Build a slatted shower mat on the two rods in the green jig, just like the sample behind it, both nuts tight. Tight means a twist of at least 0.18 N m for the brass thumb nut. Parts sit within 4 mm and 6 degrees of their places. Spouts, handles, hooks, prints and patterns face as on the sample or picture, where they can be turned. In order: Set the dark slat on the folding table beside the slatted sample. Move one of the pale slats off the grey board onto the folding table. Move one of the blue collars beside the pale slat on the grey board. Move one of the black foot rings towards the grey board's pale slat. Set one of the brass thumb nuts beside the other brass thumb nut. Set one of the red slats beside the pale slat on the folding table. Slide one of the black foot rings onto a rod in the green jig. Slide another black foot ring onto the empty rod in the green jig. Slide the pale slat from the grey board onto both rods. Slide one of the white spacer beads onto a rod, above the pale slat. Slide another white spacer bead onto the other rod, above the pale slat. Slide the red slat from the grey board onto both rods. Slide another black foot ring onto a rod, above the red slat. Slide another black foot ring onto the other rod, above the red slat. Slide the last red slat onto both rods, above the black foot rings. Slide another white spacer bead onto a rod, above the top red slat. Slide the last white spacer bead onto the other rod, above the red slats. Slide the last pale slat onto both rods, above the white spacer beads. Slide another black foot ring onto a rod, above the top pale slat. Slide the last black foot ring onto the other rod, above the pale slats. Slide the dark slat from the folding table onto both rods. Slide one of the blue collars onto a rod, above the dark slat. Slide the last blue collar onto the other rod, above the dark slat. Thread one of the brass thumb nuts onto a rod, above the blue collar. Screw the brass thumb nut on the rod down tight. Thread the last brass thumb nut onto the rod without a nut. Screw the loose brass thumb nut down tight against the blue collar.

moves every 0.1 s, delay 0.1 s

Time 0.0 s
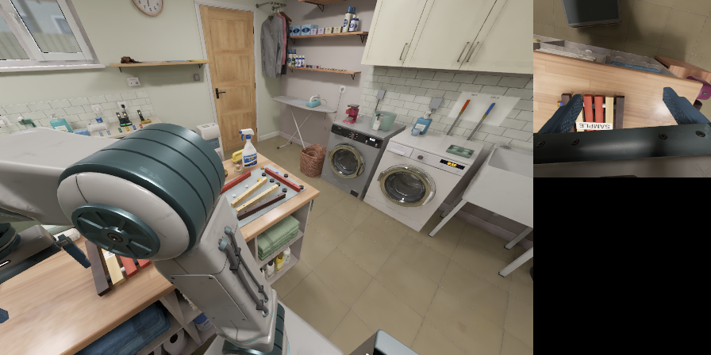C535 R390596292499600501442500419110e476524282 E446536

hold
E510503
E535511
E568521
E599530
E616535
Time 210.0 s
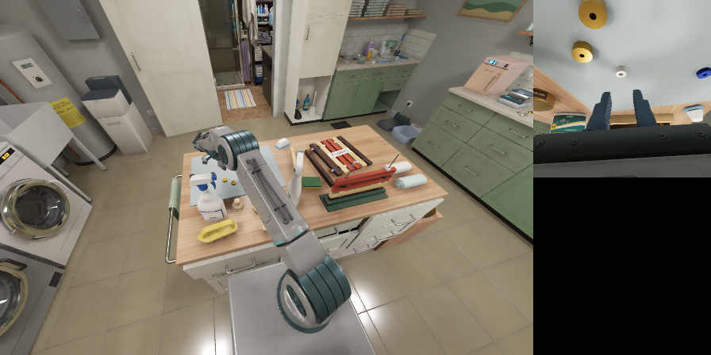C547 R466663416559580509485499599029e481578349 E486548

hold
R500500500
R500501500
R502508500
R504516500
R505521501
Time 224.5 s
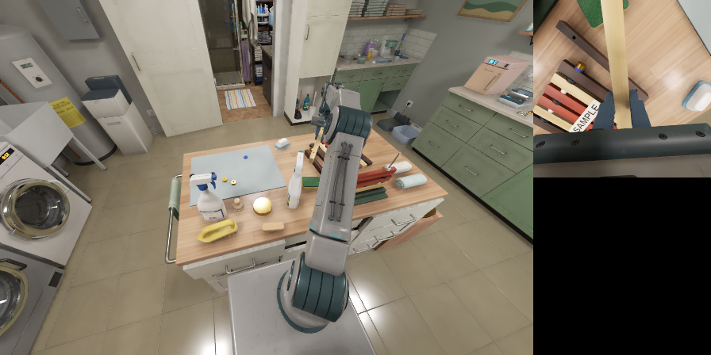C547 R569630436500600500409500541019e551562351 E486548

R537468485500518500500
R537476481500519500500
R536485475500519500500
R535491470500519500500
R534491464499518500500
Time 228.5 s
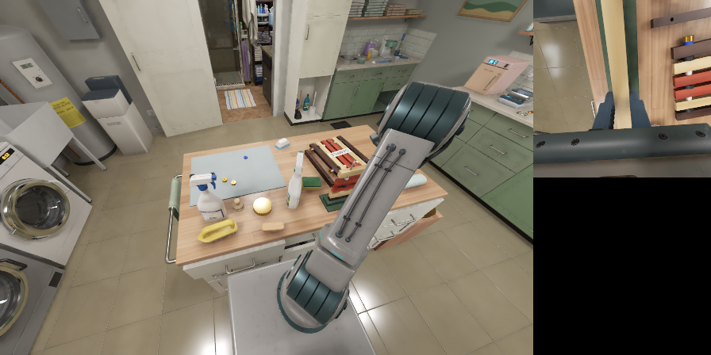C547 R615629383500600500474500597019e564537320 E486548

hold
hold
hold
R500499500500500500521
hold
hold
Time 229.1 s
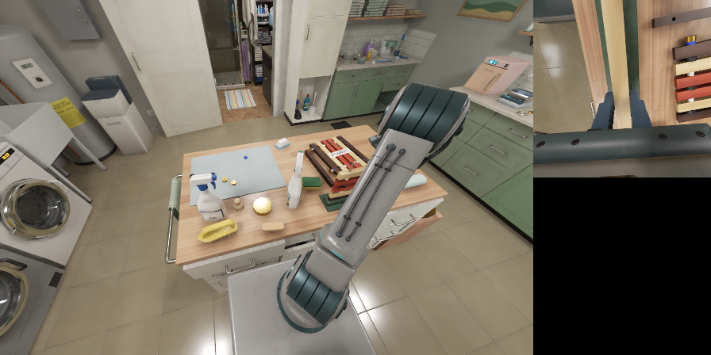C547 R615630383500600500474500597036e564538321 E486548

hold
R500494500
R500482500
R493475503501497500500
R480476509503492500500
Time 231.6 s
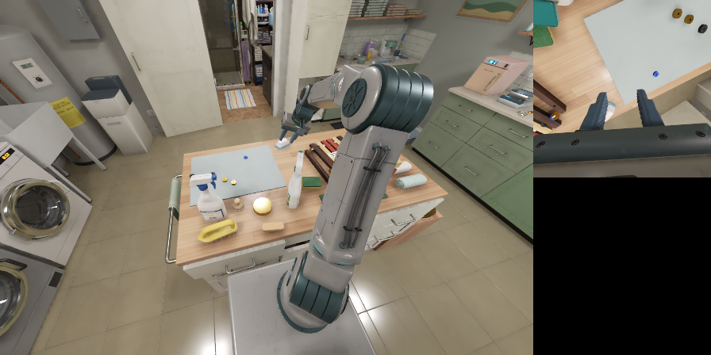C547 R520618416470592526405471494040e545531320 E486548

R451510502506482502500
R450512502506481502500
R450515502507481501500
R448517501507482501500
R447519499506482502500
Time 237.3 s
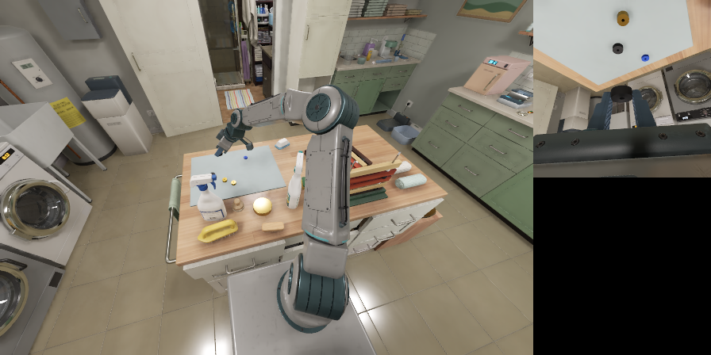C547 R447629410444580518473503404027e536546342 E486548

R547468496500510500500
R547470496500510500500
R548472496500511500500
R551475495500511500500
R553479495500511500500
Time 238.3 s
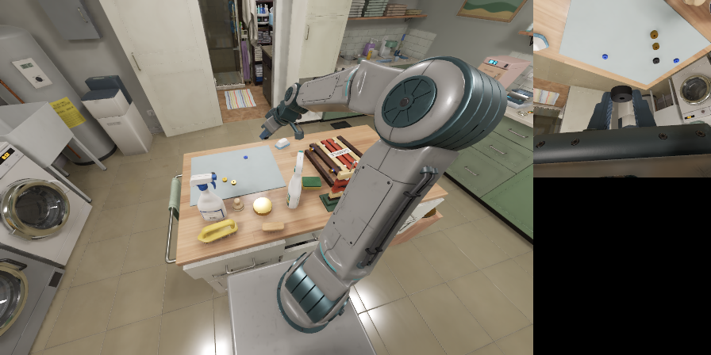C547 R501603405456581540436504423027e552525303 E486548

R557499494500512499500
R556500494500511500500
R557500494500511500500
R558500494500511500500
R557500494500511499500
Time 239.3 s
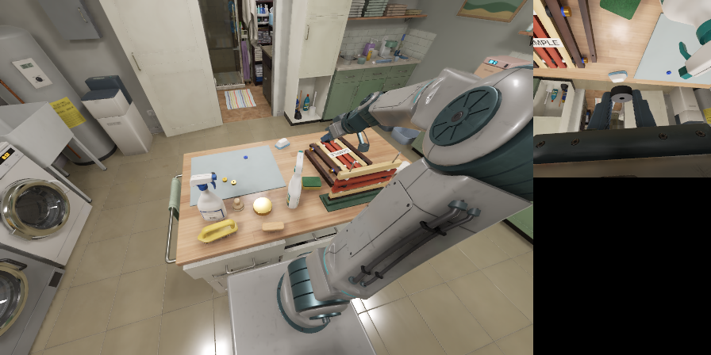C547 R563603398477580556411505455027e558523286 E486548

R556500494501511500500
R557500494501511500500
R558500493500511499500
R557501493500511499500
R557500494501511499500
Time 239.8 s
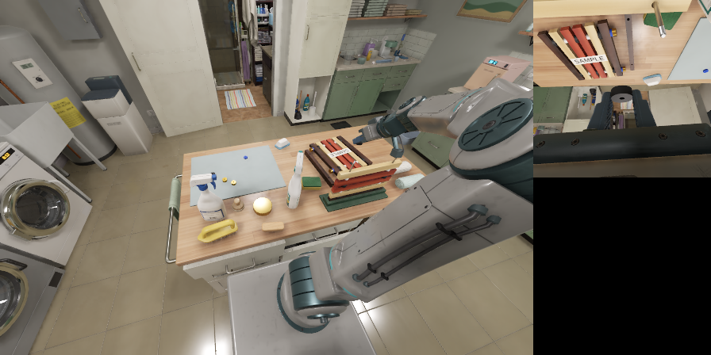C547 R593603394489580559404506474027e566526284 E486548

R558500494501511500500
R557501493500511500500
R553503494500511500500
R547506495500510499500
R532511496501506499500
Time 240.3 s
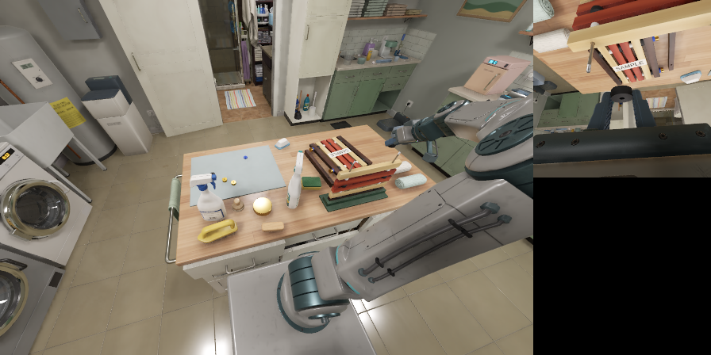C547 R621603391500579561401506491027e575531286 E486548

R517513498501503499500
R505509499
hold
R499501500
hold
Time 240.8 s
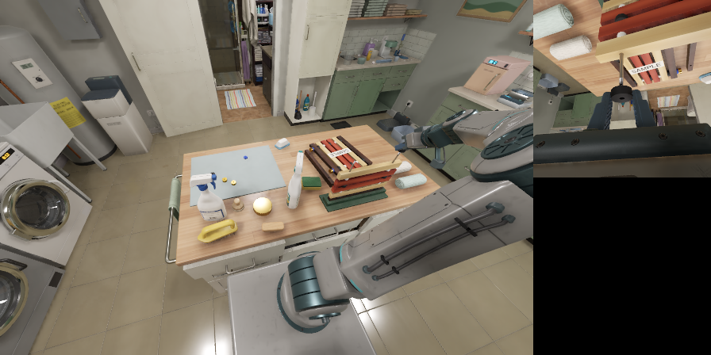C547 R633608389506579561400508499027e580534286 E486548

hold
R500501500
R500504500
R501505500
R500505500
R499505500
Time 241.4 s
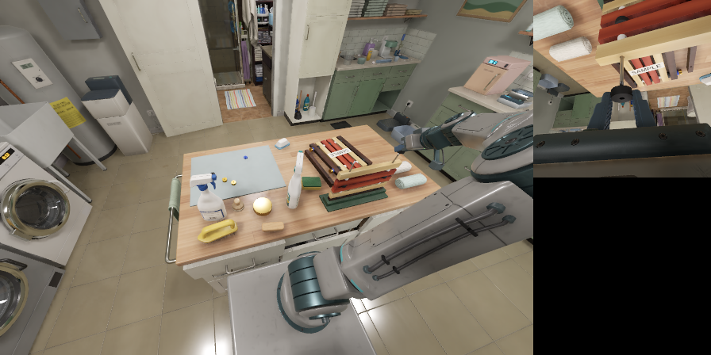C547 R633610389506579561400508499027e581534287 E486548

R499505499
R500505500
R500505500
R500506500
R500505500
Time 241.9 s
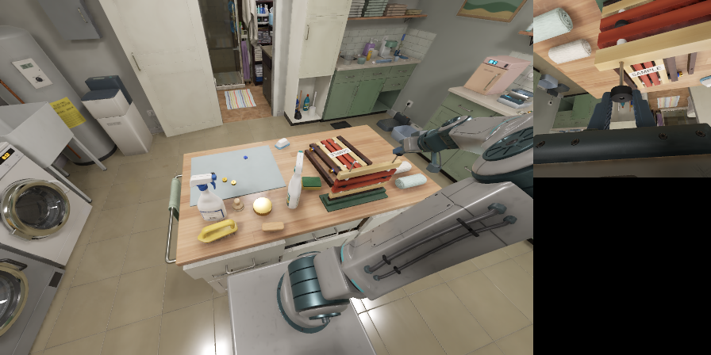C547 R633613389506579561400508499027e582535287 E486548

R499503500
hold
hold
R500509500499500503500
R500518500498500506500
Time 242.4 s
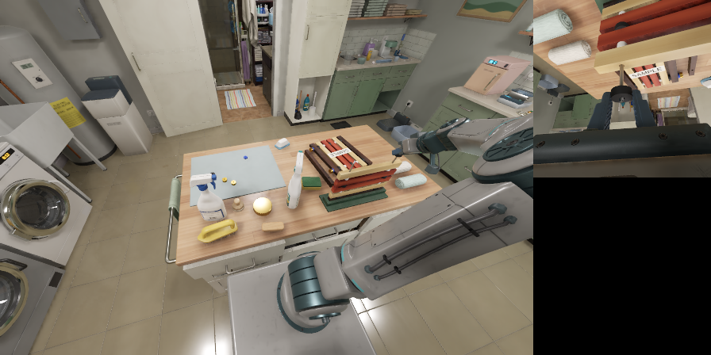C547 R633614389506579561400507499027e582535287 E486548

R500521500498500505500
R500517500499500503500
R500513500
R500511500
hold
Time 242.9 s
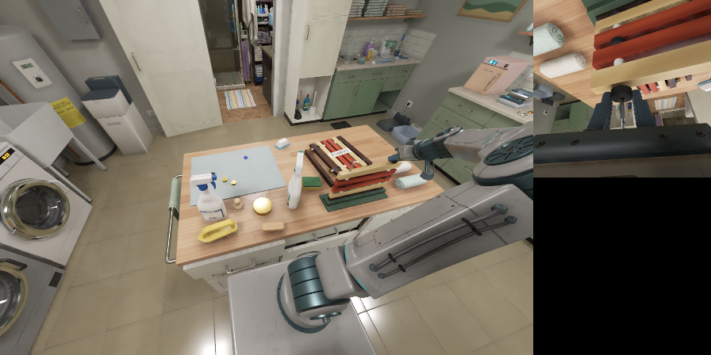C547 R633623389500580560400501499027e587540289 E486548

hold
hold
R500500500
R500500500500500500512
hold
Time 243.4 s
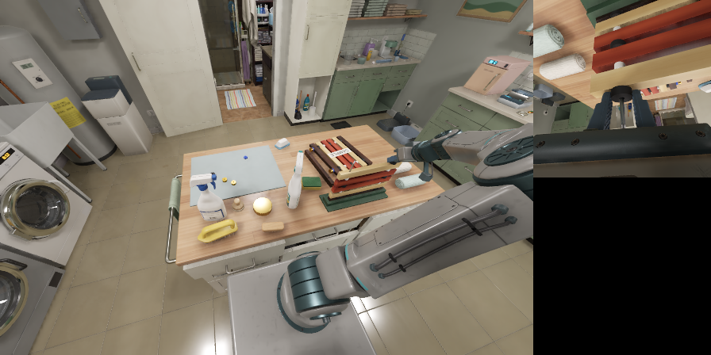C547 R633624389500580560400501499028e588540289 E486548

R500500500
hold
R500499498
R498496489
R494491481e493492483
R479484485499498500500
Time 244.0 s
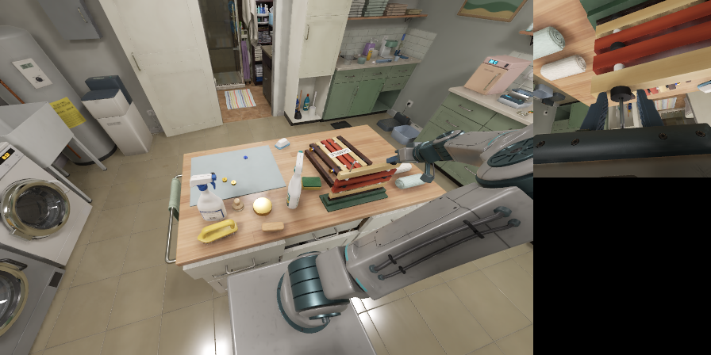C547 R632623386500580560400501499039e587539287 E486548

R462480494499495500500
R450479504498493499500
R449479507498493499500
R449479509498494499500
R449479509498494499500
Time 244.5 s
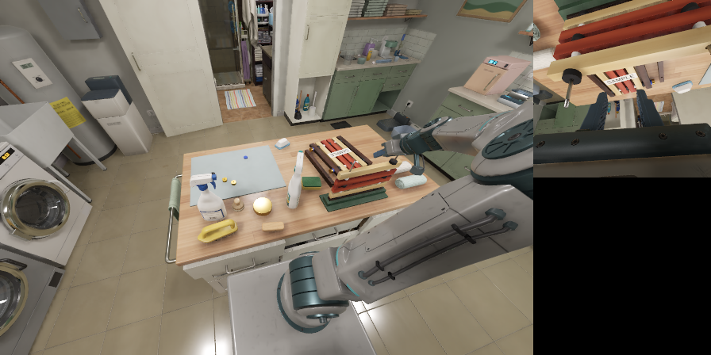C547 R611613386496582557401502490039e574530283 E486548

R447480509498494500500
R447481509498494500500
R447483509498494499500
R447484509498493499500
R446487509498493500500
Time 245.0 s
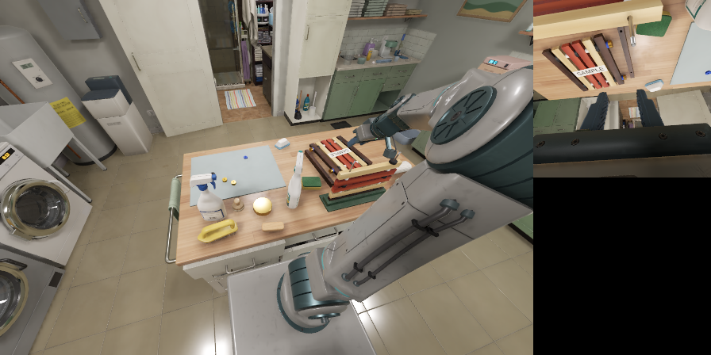C547 R583603391492584554402504479039e556522284 E486548

R447489509498493499500
R446492510498493499500
R444495509498493499500
R445500509498492499500e493499504
R445503509498492499500
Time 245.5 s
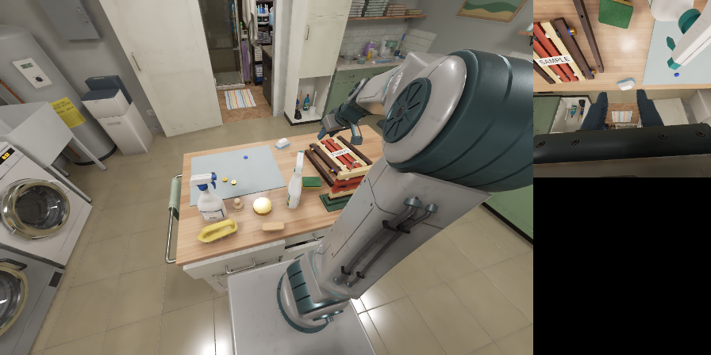C547 R553598396487586549406504467039e542519286 E486548

R447508509498492500500
R446512509498493499500
R447516509498493499500
R448519509498493499500
R450522509498494500500
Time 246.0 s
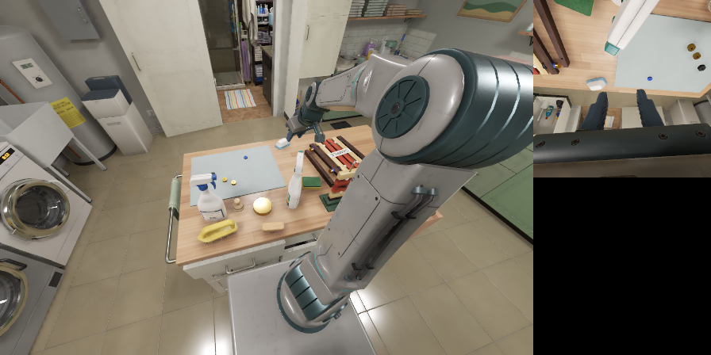C547 R525604401482588543411504454039e543521292 E486548

R451524509498494500500
R452527508498494499500
R452528508499494499500
R452529508499494499500
R453529507498494499500
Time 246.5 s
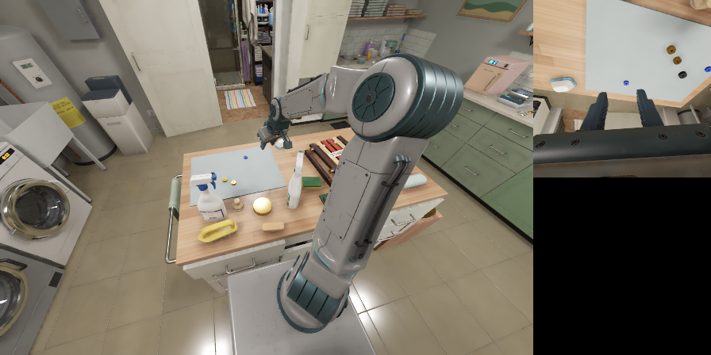C547 R499618405478590538417504444039e543526309 E486548

R453530507498494499500e487517537
R454529508498494499500
R454529507498493499500
R454529507499493500500
R453530507499494500500
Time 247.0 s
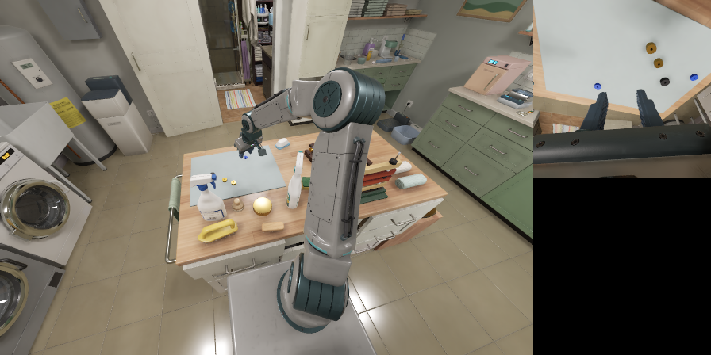C547 R474634409476592532424503435039e535535329 E486548

R454530508498494499500
R454529508498493499500
R454529507499493499500
R454529507499494499500
R454529507498494499500
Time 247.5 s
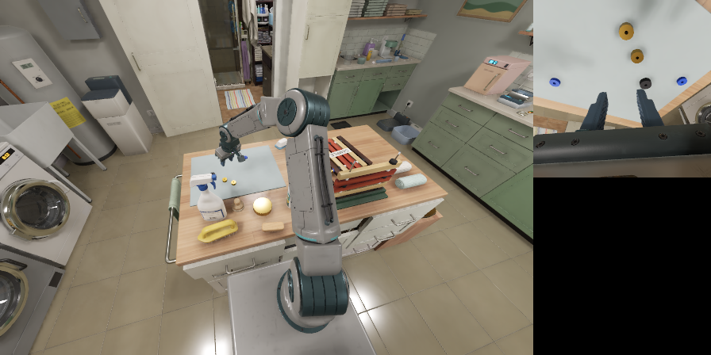C547 R449650414474593526433502426039e520549345 E486548

R456528508499494499500
R460526507499495500500
R469519504499496500500
R481512503499497500500
R491505502
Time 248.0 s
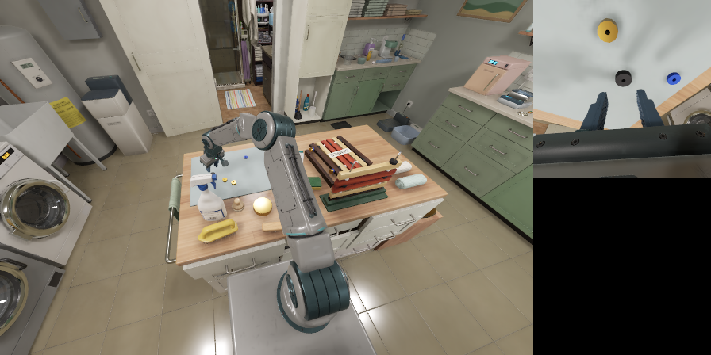C547 R429663417473594521440501420039e505567354 E486548

hold
hold
hold
hold
R499508500e501506503
R498516501
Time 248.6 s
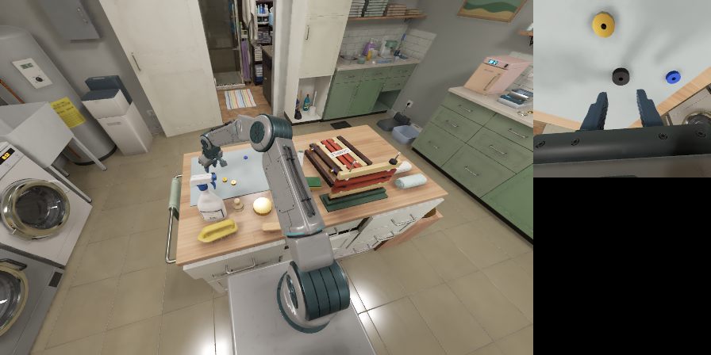C547 R427664418473594521441501420039e503569355 E486548

R498522502
R498521502
R499519501
R499514501
R500508501
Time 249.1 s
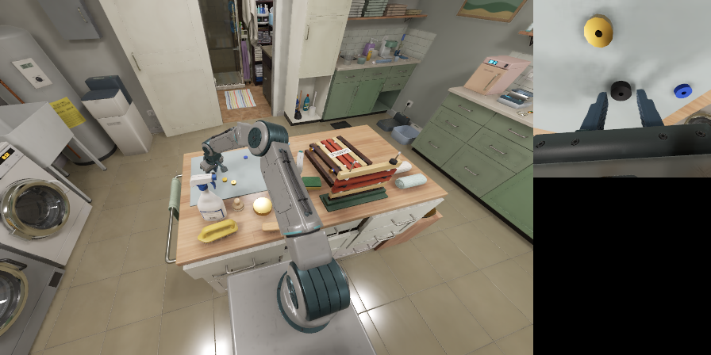C547 R426674418473594520441500420039e501575357 E486548

hold
hold
hold
hold
R500500500500500500479
hold
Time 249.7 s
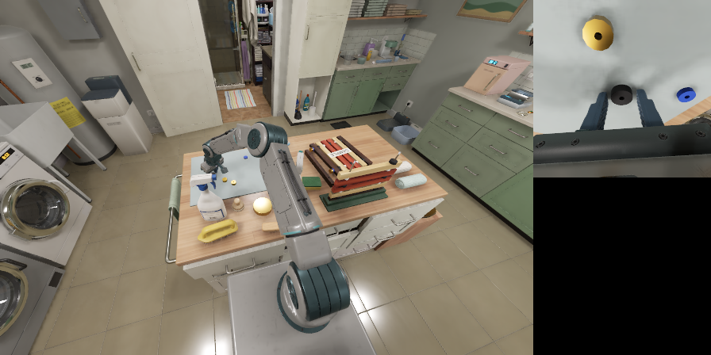C547 R426676418473594520441500420037e500577358 E486548

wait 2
R500498500
R500488500
R502477499501502500500
R510468497501507500500
R519463495500512500500
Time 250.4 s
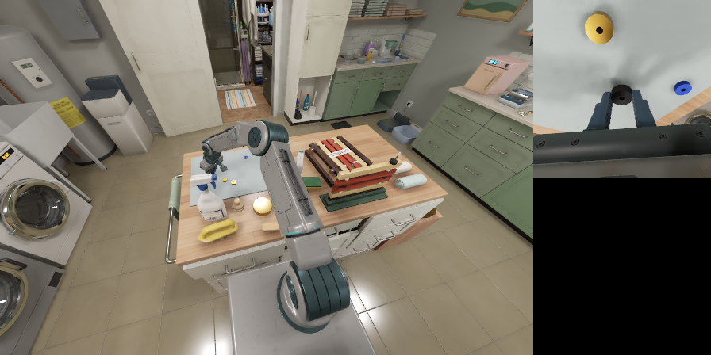C547 R426671418473594521440501420027e501573356 E486548

R530463493500513499500
R539466491500512499500
R543467489500511500500
R544468489500512500500
R544469489500513499500e523467474
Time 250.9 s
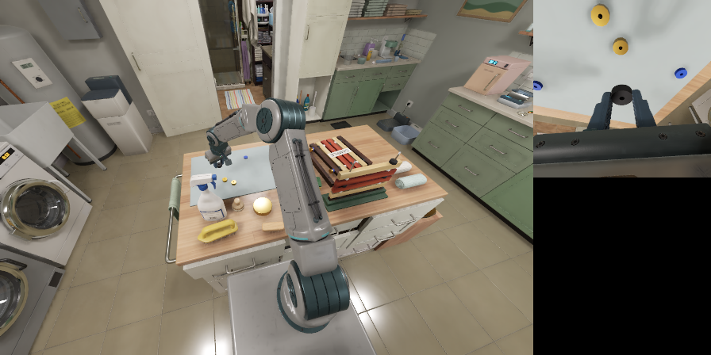C547 R442652414478594528424502435027e509553346 E486548

R543469489500513499500
R543468490500513499500
R544468489500513499500
R544469489500512499500
R544469489500512500500
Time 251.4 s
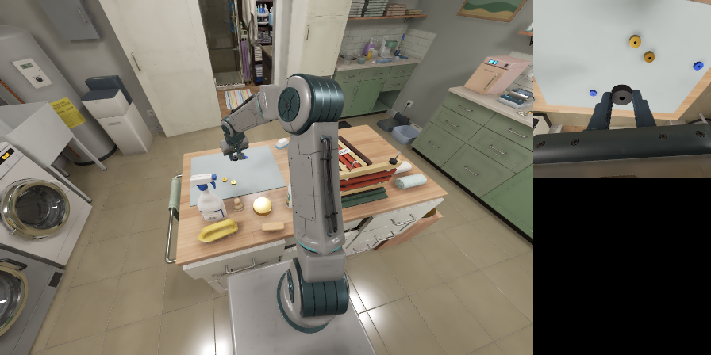C547 R466635408486594533411503455027e520536330 E486548

R543468489500513500500
R543468489500513499500
R544469489501513499500
R544469489501513499500
R545470489500513500500
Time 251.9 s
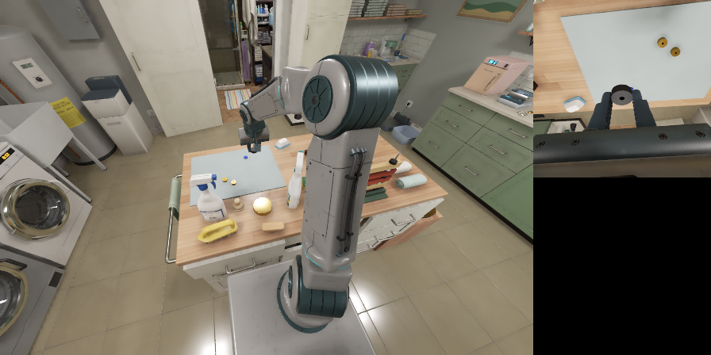C547 R489619402495593536403503477027e527525311 E486548

R546472489500513500500
R548477488500513499500
R550482487500513499500
R552488487500514499500
R553492486501514499500
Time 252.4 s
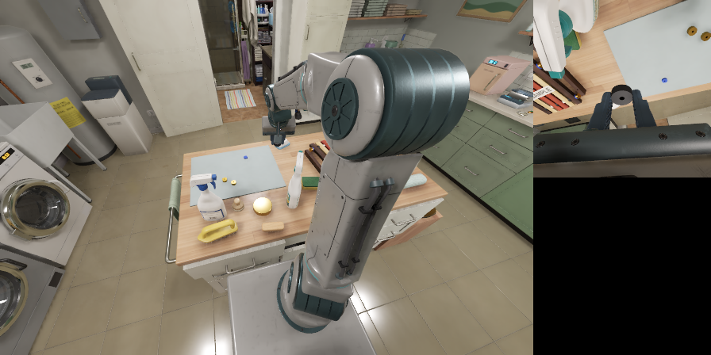C547 R514605396504593537400504501027e529520294 E486548

R554497486501513499500
R553499486500513500500
R554501486500513500500
R554500486500513499500
R553500485500513499500
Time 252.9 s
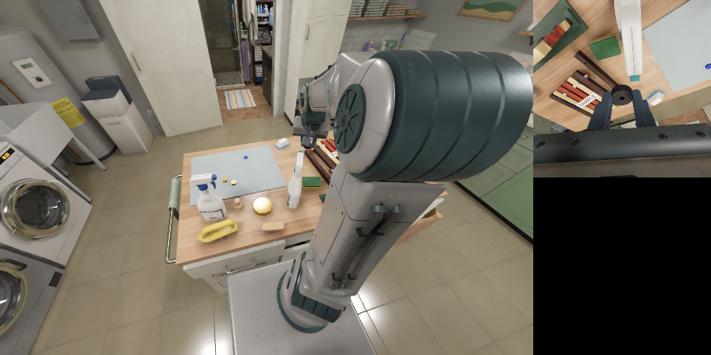C547 R543603388513593536403504526027e529518285 E486548

R553500486501513499500
R554500486501513499500
R553501485500513500500
R549503486500512500500
R543507489501510499500
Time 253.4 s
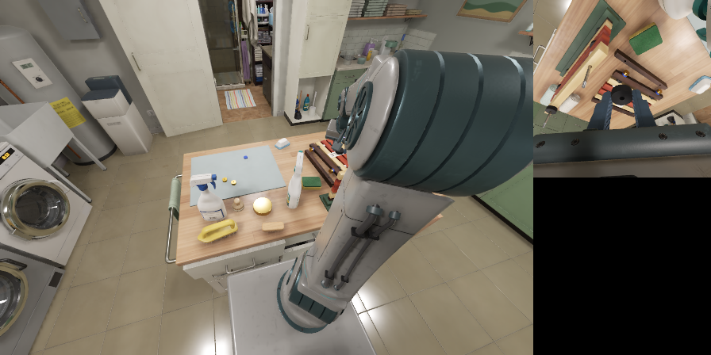C547 R571603380522592532412504548027e532518284 E486548

R529511493500507499500
R514513496
R504509499500501500500
hold
hold
